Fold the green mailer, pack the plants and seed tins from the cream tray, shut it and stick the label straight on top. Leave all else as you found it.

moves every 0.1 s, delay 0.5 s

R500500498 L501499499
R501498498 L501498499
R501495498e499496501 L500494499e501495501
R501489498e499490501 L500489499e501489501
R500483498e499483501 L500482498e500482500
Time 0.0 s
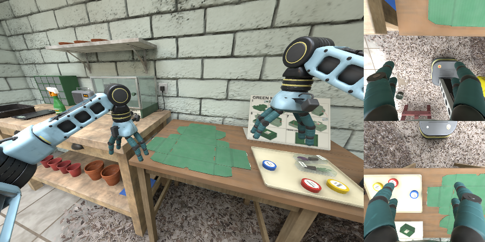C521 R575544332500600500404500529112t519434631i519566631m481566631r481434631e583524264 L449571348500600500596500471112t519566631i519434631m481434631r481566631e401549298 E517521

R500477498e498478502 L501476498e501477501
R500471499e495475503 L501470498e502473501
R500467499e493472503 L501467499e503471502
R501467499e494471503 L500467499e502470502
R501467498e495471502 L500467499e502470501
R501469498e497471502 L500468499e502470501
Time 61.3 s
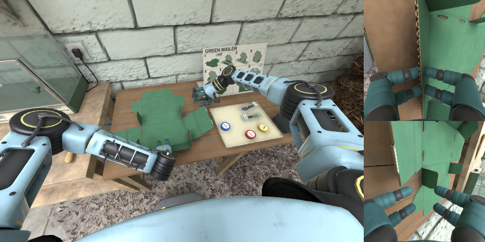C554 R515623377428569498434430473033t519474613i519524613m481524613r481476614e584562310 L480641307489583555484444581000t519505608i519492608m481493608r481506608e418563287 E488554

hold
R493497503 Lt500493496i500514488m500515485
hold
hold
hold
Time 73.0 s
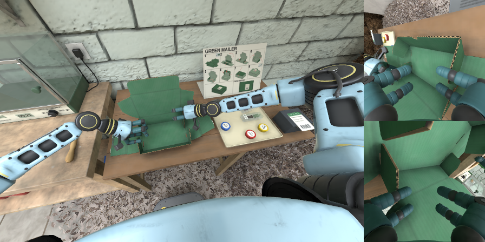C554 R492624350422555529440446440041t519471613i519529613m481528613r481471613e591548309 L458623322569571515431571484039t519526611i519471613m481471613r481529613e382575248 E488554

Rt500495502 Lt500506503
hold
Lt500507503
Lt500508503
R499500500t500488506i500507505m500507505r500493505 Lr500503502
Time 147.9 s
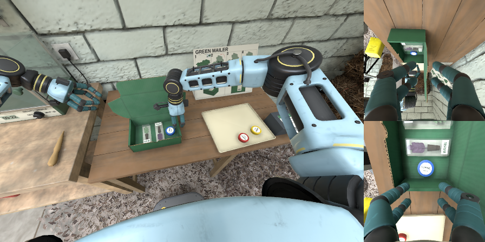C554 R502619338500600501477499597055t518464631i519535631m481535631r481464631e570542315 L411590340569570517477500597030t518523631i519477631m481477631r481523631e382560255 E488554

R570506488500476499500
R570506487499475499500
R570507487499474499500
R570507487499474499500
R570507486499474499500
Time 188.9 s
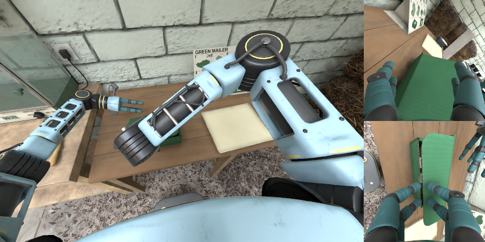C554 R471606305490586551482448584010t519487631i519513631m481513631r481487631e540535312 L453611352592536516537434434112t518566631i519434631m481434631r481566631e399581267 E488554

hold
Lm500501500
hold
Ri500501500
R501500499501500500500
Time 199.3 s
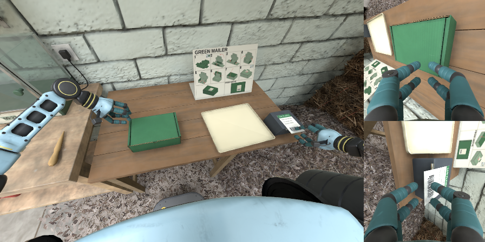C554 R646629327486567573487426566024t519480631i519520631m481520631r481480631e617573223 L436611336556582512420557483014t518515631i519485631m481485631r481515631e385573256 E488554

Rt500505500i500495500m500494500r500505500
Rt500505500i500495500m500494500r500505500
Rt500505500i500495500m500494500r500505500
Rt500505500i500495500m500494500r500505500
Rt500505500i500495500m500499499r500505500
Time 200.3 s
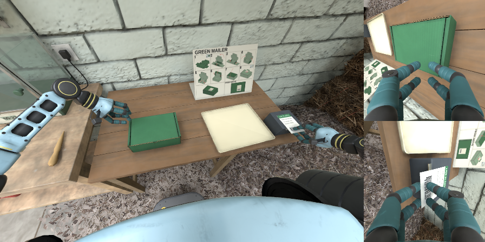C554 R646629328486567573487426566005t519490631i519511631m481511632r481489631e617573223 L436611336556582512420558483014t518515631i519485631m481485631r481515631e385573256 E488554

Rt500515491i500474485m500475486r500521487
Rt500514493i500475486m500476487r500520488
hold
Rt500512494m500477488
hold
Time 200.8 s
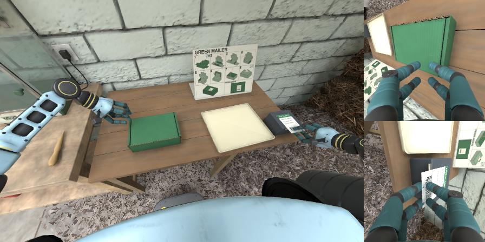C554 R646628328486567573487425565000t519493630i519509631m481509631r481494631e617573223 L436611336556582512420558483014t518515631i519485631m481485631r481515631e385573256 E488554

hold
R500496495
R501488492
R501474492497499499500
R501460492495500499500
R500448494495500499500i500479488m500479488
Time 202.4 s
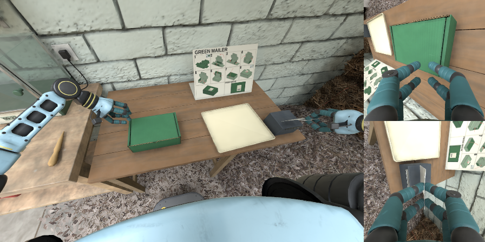C554 R633603328488576564485435575000t519495630i519506630m481506630r481495630e619558219 L436611336556582512420557483014t518515631i519485631m481485631r481515631e385573256 E488554

R426499506493499499500e511495531
R426498506494499499500e512495540
R426498506494499499500e512497549
R426498506493500499500e510499559
R426497507493500499500
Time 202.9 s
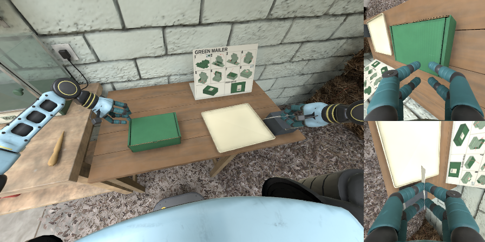C554 R605602331489582556484443581000t519495630i519506630m481506630r481495630e621551223 L436610336556582512420558483014t518515631i519485631m481485631r481515631e385573256 E488554

R426498507493500499500
R426498506493499499500
R426498505493499500500
R426498505494500499500
R426498504495500500500
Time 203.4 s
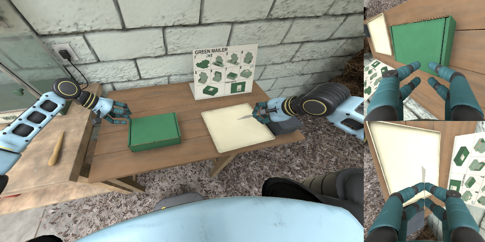C554 R578602334491587548482451585000t519495630i519506630m481506630r481495630e626550243 L436611335556582512420557483014t518515631i519485631m481485631r481515631e385573256 E488554

R425498502e461500577
R425498500502499501500e455498570
R426498498506499501500
R426498496508499502500
R426498496510500503500
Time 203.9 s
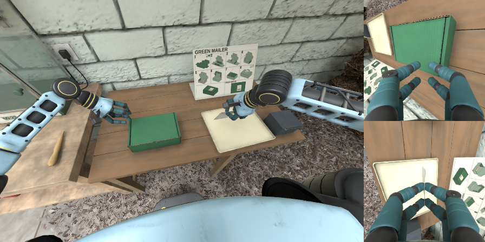C554 R546601336492592539482460590000t519495630i519506630m481506630r481495630e620551276 L436611335556582512420557483014t518515631i519485631m481485631r481515631e385573255 E488554

R426498495510500503500
R427498495510500503500e432501540
R427498494510499503500 Le500498501
R427499494510499503500
R427500494510499503500
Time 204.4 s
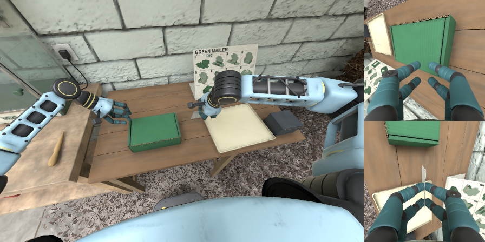C554 R516601336491588546482453586000t519495630i519506630m481506630r481495630e600551302 L436611335556582512420557483014t518515631i519485631m481485631r481515631e385573255 E488554

R427502493509499503500
R427505492
R432507491
R451506493
Rm500480489r500520488
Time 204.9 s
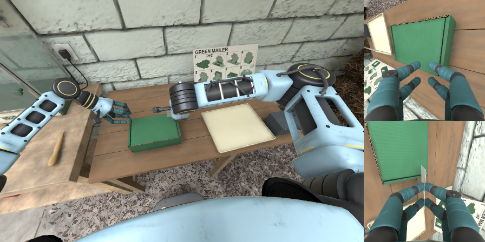C554 R487601335489581557483442580000t519495630i519506630m481506630r481495630e572551315 L436611335556582512420558483014t518515631i519485631m481485631r481515631e385573255 E488554

R491501498
hold
hold
hold
R503508498e500500500 L512502502
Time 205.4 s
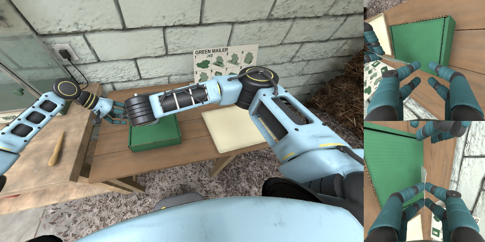C554 R466602332488579560484439577000t519495630i519506630m481506630r481495630e548554316 L437611335557582512420558483014t518515631i519485631m481485631r481515631e386573255 E488554

R506516496 L525504505
R509522493 L535505507
R509523490 L539506508
R507524486 L539506508
R505524485 L539506508
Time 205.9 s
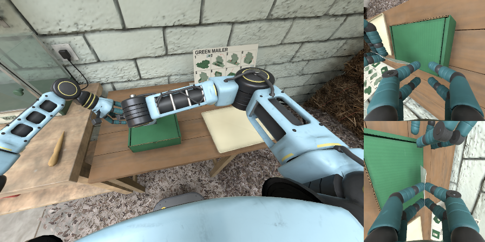C554 R466604332487579560484438577000t519495630i519506630m481506630r481495630e548555316 L438611336556582512420558483014t518515631i519485631m481485631r481515631e386573255 E488554

R504524484 L539506508
R504525485 L540506508
R504525487 L540506508
R503525488e495511497 L538508508
R502518492 L527518506
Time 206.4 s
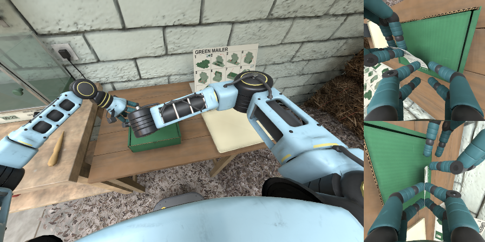C554 R468613328487579560484438577000t519495630i519506630m481506630r481495630e548558315 L453614339556582511420557483014t518515631i519485631m481485631r481515631e391576262 E488554

L516529503
R501503497 L506529500
R501500498 L502523499
L501517498
L501515498e501502500
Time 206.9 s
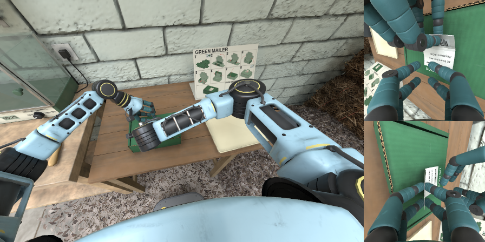C554 R469622324487579560484438577000t519495630i519506630m481506630r481495630e547563314 L466617342556582511420558483014t518515631i519485631m481485631r481515631e398578268 E488554

L502513499t500504502r500505502
L503511499t500507503r500508503
Lt500510504r500512505
Lt500512505r500514505
Lt500514505r500516506
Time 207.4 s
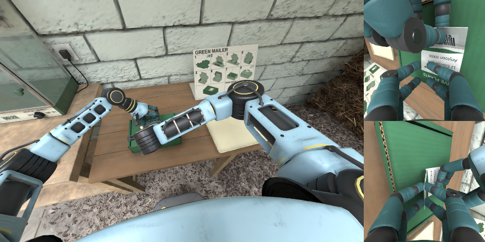C554 R469623324487579560484438577000t519495630i519506630m481506630r481495630e547564315 L467625343557582512420558483009t518510629i519485631m481485631r481509628e400581269 E488554

Lt500515506r500518506
R501499499500500500500t500509496i500485492m500484492r500516491 Lt500517506r500519507
Rt500503499i500495498m500495498r500506498 Lt500518506r500521507
Rt500499500i500501500m500501500r500499500 Lt501519506r500522507
Rt500497500i500503500m500503500r500497500 Lt501520506r500523506
Rt500495500i500505500m500505500r500495500 Lt501521506r500524506
Rt500487500i500513500m500513500r500486500 Lt501521506r500525506
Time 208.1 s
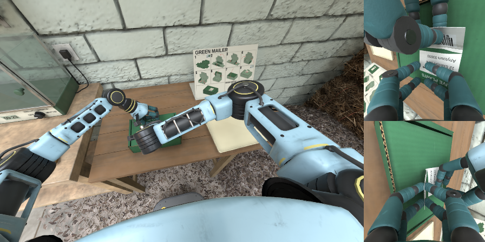C554 R469623324487579560484438577000t519495630i519506630m481506630r481495630e547564315 L467625343556582512420558484007t518509629i519485631m481485631r481508628e400581269 E488554

Rt500485500i500511501m500511500r500485500 Lt501522505r500526506
Rt500486500i500509501r500485499 Lt501523505r500527506
R501498499t500490500m500504500r500489499 Lt501523505r500528505
R501498498 Lt501524505r500528505
Rt499500500i500495499m500496499r500503499 Lt501524505r500529505
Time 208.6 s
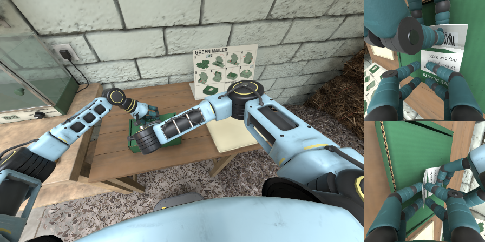C554 R469623324487579560484438577006t519488630i519511630m481511631r481489631e547564316 L467625344557581512420558484009t518511630i519485631m481485631r481510629e400581270 E488554

Rt500508499i500487496m500487496r500514497 Lt501525505r500530505
Rt500514496i500479491m500479492r500523493 Lr500530505
Rt500515495i500479490m500479491r500523492 Lt501525505r500531505
R501499499t500509498i500488496m500488496r500512496 L501515499499500501500t501525505
R502498493t500502501i500500502m500497500r500503500 Lt501526505r500532505
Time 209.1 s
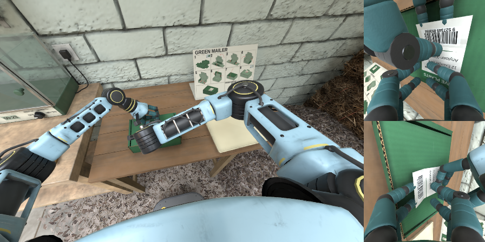C554 R469623325487578561484438577026t519476630i519519631m481519631r481477630e547564315 L467624343557581512420558484011t519512630i519485631m481485631r481511630e400581270 E488554

R503497488t500499501i500504503m500501501r500500501
R504496483t500497501i500505503m500503502r500498501 Lt501526504r500532504
R505494478t500497501i500506503m500505503r500497501 Lt501527504r500533504
R508487473t500500501i500503502m500503502r500501499
R500500503500500500500t500501500m500502502r500501500 L501500500500500500500
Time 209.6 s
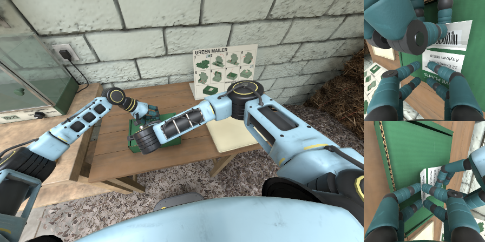C554 R469623324487579561484438577000t519488629i519502626m481504627r481491628e546564316 L467624344557581512420558484012t519513631i519485631m481485631r481513630e400581270 E488554

R498502508t500503499m500500501r500503499 L500500501t499525504
Ri500499501m500499501r500503499 Lt499522503
Lt499516502r500522502
Lt499512501r500518502
Rt500498501r500497501 Lt499496499i500503499m500503499r500499500
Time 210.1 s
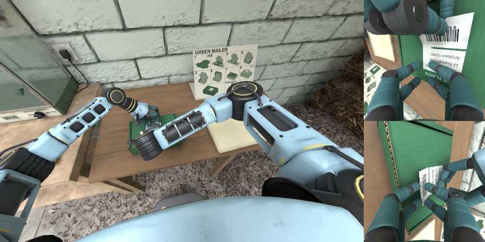C554 R470622320487578561484438576005t519487631i519508629m481508629r481489631e546565315 L468623343557581512420558484019t520520633i519485631m481485631r481520632e399580270 E488554

Ri500501500m500501500 Lt499487496i500509497m500509497r500486496
Lt499483494i500514495m500514495r500480493
Rt500491501i500513501m500513501r500485503 Lt499488495i500510496m500510496r500485494
Rm500515500r500482503 Lt500493498i500503499m500503499r500492497
Rm500512500r500480504 Lt500497499i500497501m500496501r500497499
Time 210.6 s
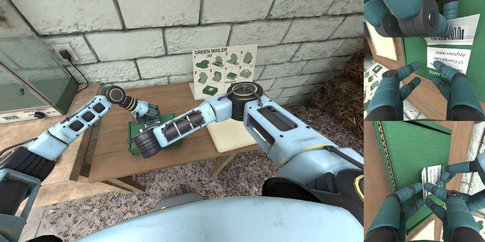C554 R469622322487578561484438577000t519490629i519507630m481508630r481493629e546565315 L468622343557581513420558485022t519524634i519485631m481485631r481524633e399580270 E488554

Rm500504500r500485503 Lt500499499i500494502m500494502r500501500
Rr500490502 Lt500501501i500490504m500491504r500505503
Rr500495501 Lr500505502
Rr500496501
Rr500497501 L500500499m500497501
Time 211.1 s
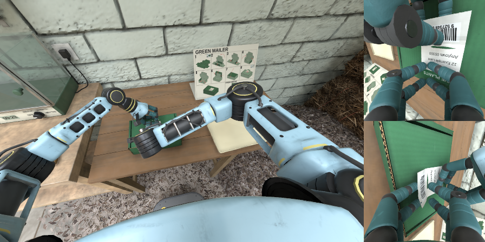C554 R470623322488578561484438577023t519480631i519519631m481521631r481478631e547565314 L468624342556582512420558484003t518514631i519495628m481494628r481510629e400580268 E488554

L500503499499498500500t501500500i500498500m500498500
Rr500498501 L499505498499497500500r500502501
L499508498499496500500
R501500498r500498501 L499509497t501502500
R502499494500499500500r500499501 L500508497499497500500r500505502
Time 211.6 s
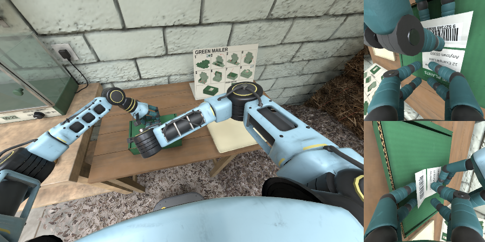C554 R470623322488578561484438577024t519480631i519520631m481520631r481477631e547565314 L468624342557581512420558484013t518515632i519486631m481486631r481514631e400580268 E488554

R503498489499498500500 Lr500507502
R504497486 Lt502506502r500509503
R504496485499498500500r500501500e501497501 L501506498499499500500t502507502r500511503
R505495484500498500500r500503499e501497501 Lt502508502r500512503
R506493482500498500500e500496501 Lt502509503r500513504
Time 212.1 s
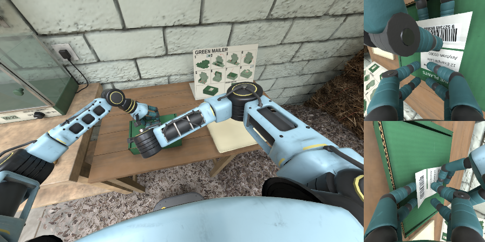C554 R470623321488578561484438577024t519480631i519520631m481520631r481478631e547565314 L467625342556582513421558482010t518511630i519485631m481485631r481510629e399581268 E488554

R507488479 Lt502509503r500514504
R511483475499499500500 Lt502510503r500515504
R520478469496500499500 Lr500516504
R524478468495500499500 Lt502511503
R519484476495500499500 Lt502511503r500517505
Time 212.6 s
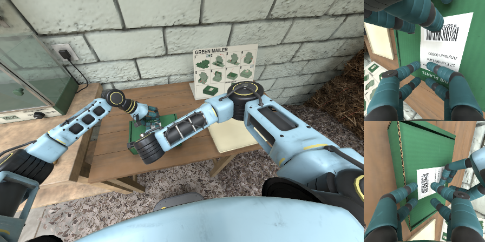C554 R471621315485579560482438576024t519480631i519520631m481520631r481479631e547564315 L467625342556582514420558482011t518512630i519485631m481485631r481510629e399581268 E488554

R511492488 Lt502512504r500518505
L500507498t503512504r500518505
Lr500519505
Lt503512504r500519505
Lt503513503r500520504
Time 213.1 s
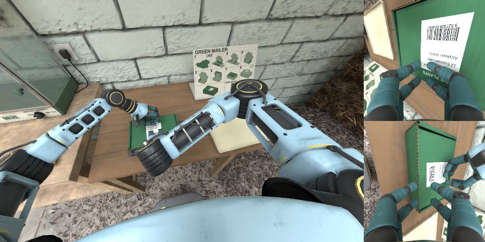C554 R478614304485581556481442579024t519480631i519520631m481520631r481480631e549563316 L467624342556582514420558482012t518513630i519485631m481485631r481511629e398581268 E488554

Lr500520504
Lt503513503r500521504
R499500500 Lt503513503
Lt503513503r500521504
Lr500522504
R499500500 Lt503514503
hold
Lr500523504
hold
R500500500t500496500i500504500m500503500r500496500 L499509498t503514503
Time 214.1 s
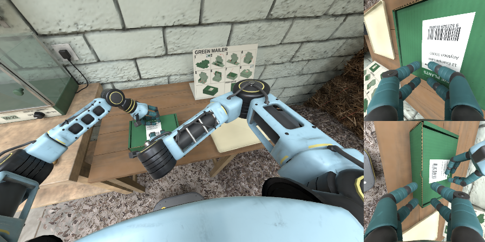C554 R478613304486582555481443580024t519480631i519520631m481520631r481480631e549563316 L467624342556581514421558482013t518514631i519485631m481485631r481513630e398581268 E488554

R510497504497501499500t500487500i500513500m500513500r500487500 L500507498498501500500r500524504
R523493508492501498500i500513500e530491503 L501504498498503500500
R534490512489501497500m500510500 L502504489498503501500
R540489514487501497500 L503504477r500523504
R541489514486502497500 L503505466
R542488514486502497500 L504507460
R542488514486502496500 L505507457t501500500i500503499m500503499r500504501
R542488514486502496500 L505508458t500493498i500508497m500508497r500492498
R542488514486501496500 L505509467t499490496i500512495m500512495r500487495
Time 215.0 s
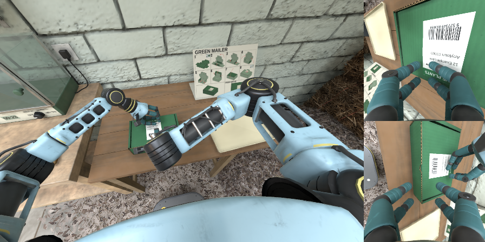C554 R486611306488586549480450584048t519467631i519532631m481532631r481468631e561561316 L468623341557581513420558484017t519518632i519485631m481485631r481517631e398581267 E488554

R542489514486502497500 L503508479i500509496m500510496
R532491510489501497500 L498492488t500500499i500501499m500501499r500499499
R520495506 L491472492t500512502i500485503m500485503r500513502
L475462490499500500500t501520502i500474504m500475504r500523503e483479490
L458463486499500501500t501519501i500475503m500475503r500522503
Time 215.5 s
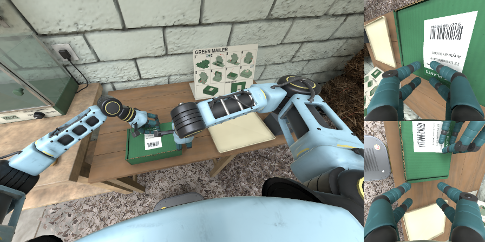C554 R504607312493595530480470593050t519467631i519533631m481533631r481467631e583558312 L469624326556582513419557484006t519513630i519491629m481491629r481512630e391581258 E488554

L446469482499501503500t501514499
L440472480499501503500t500508499
L438473480499501504500
L437474480498500504500t500500499
L437474480498500504500t500497500
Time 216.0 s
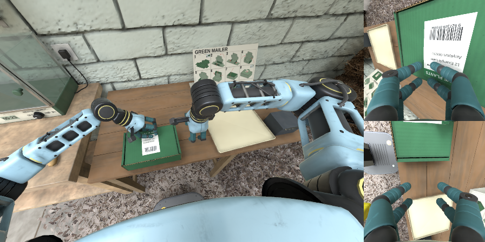C554 R512604314495598520480479596050t519467631i519533631m481533631r481467631e591556307 L465617321556582511419557483031t518526631i519479630m481480631r481522630e386577254 E488554

L438474480498500504500t501496500
L453479484t501495501
L472487490t501495500
Lt500494500
hold
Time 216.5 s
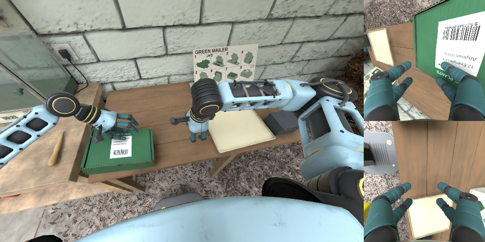C554 R512604314496598520480479596050t519467631i519533631m481533631r481467631e591556308 L438606314551585511417552483055t518539630i519467631m481467631r481532631e377566239 E488554

Lt500495500
hold
hold
Lr500502500
hold
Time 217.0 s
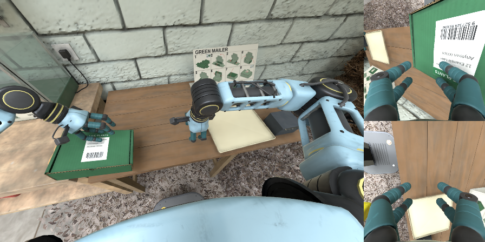C554 R512604315496598520480479596050t519467631i519533631m481533631r481467631e591557308 L427601310550586510416551482051t519535631i519467631m481467631r481532631e375561233 E488554

R502500498
hold
Lt500497499
Lr500503499
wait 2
Lr500503500
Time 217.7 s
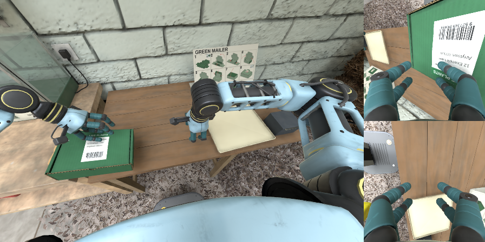C554 R513605314496598520480479596050t519467631i519533631m481533631r481467631e591557308 L426601310549586510415550482050t519533631i519467631m481467631r481532631e375561232 E488554

R500499500501498501500t500509500i500490500m500490500r500510500 L502499499r500503501
R498499500502492503500t500512500i500488500m500488500r500512500 L504499501
R496499501503486505500t500512500i500488500m500488500r500512500e508497495 L508499503r500503501
R495500502504481506500t500504499i500493498m500493498r500507498 L513499507r500504501e503505513
R494500503504479507500t500502500i500497500m500497500r500503500 L518500511e505507519
R494500503504479507500t500506498i500491497m500490497r500509497 L525500515e507508525
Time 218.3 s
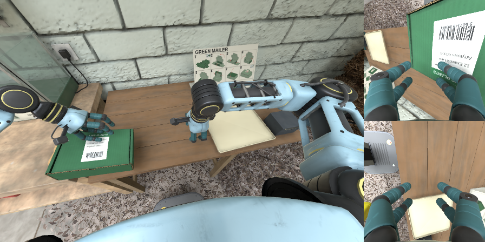C554 R513604314495598521479479596043t519471631i519530631m481530631r481470631e591557308 L426601310549586510415550482050t519533631i519467631m481467631r481532630e375561232 E488554

R494500502505479507500t500501501i500499501m500499501r500501501 L530502519
R494499502505479507500t500504499i500493498m500493498r500507498 L535503522
R494499502505479507500t500499501i500502501m500503501r500498501 L539504525r500504501
R494499503504479507500 L541506526
R494500503504479507500 L543507527
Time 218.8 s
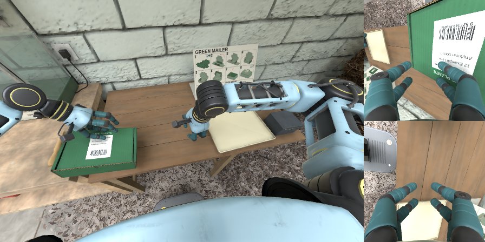C554 R510605315483596522460473588024t519479630i519520630m481520631r481480630e596556305 L431601313549586509415550482050t519533631i519467631m481467631r481533631e376564238 E488554

R494500503505479507500i500502501r500498501 L543509526
R494500503505479507500 L541511526t500496500
R493499503505479507500 L538512524
R493499503505479507500 L534512521
R493499503505479507500 L530511518
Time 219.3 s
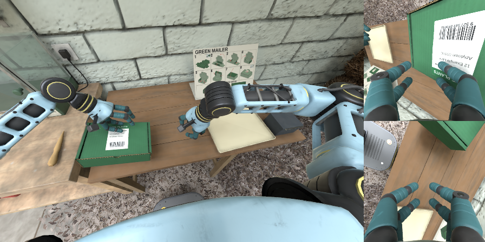C554 R507604317468592521440463571021t519481631i519518630m481518631r481482630e601557301 L446603324549586509415550482050t519534631i519467631m481467631r481533631e383569252 E488554

R493499503505479507500 L525510515t499495499
R493499503504479507500 L520511512
R492500502504479507500 L514513509
R492500503504479507500 L509514505
R492500503505479507500 L504514501
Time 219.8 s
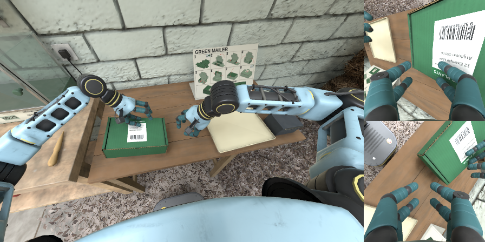C554 R503604318454588515426453548022t519481631i519519631m481519631r481481631e604558297 L461608333549587509415550482050t519534632i519467631m481467631r481533631e392574265 E488554

R493499503505479507500 L500513499r500505500
R493499503505479507500 L499512498
R492499503505479507500 L498512498
R492500503505479507500 L498512499t500495499r500506501e500501499
R492500503505479507500 L498511499r500507501
